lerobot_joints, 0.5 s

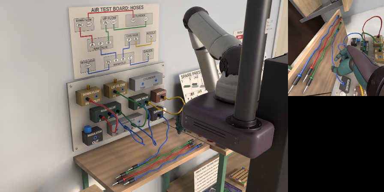R joints 26 73 -20 107 -76 -61 -47, 423 -174 956, 54 -19 -82, 16 98 -12, 10, tips 15 29 124, 15 64 126, 6 44 74, -10 40 66, -22 40 59. Torso joints 964. Base. Camera -405 790 1604, 71 -61 -35, -66 -75 0
{"j1.pos": 26.3, "j2.pos": 73.3, "j3.pos": -19.7, "j4.pos": 107.0, "j5.pos": -76.2, "j6.pos": -61.2, "j7.pos": -47.1, "grip.pos": 10, "thumb_x.pos": 15.1, "thumb_y.pos": 29.3, "thumb_z.pos": 124.2, "index_x.pos": 15.2, "index_y.pos": 64.3, "index_z.pos": 125.5, "middle_x.pos": 6.1, "middle_y.pos": 43.8, "middle_z.pos": 73.7, "ring_x.pos": -10.0, "ring_y.pos": 40.5, "ring_z.pos": 65.6, "little_x.pos": -21.6, "little_y.pos": 39.6, "little_z.pos": 59.1, "t1.pos": 964.3, "forward.pos": 0.0, "left.pos": 0.0, "turn_left.pos": 0.0}

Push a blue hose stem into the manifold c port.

{"j1.pos": 20.0, "j2.pos": 70.3, "j3.pos": -13.9, "j4.pos": 112.7, "j5.pos": -67.5, "j6.pos": -48.1, "j7.pos": -25.3, "grip.pos": 10, "thumb_x.pos": 14.9, "thumb_y.pos": 29.2, "thumb_z.pos": 124.3, "index_x.pos": 15.1, "index_y.pos": 64.1, "index_z.pos": 125.5, "middle_x.pos": 6.0, "middle_y.pos": 43.9, "middle_z.pos": 73.9, "ring_x.pos": -10.0, "ring_y.pos": 40.5, "ring_z.pos": 65.0, "little_x.pos": -21.3, "little_y.pos": 39.5, "little_z.pos": 58.5, "t1.pos": 964.3, "forward.pos": 0.0, "left.pos": 0.0, "turn_left.pos": 0.0}
